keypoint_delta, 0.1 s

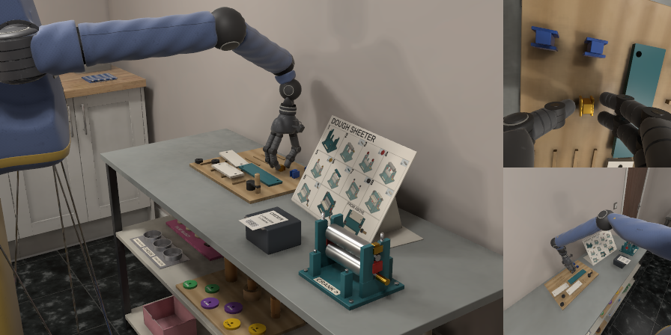R 83 768 2151, -14 99 -10, -80 -17 -58, 33, tips 0 -29 176, 15 27 178, -15 27 178. Base. Camera 812, -1 34 94, 100 3 0

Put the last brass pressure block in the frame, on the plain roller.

R499505500504502503497500497t500500500i500500500m500500500 B500500500
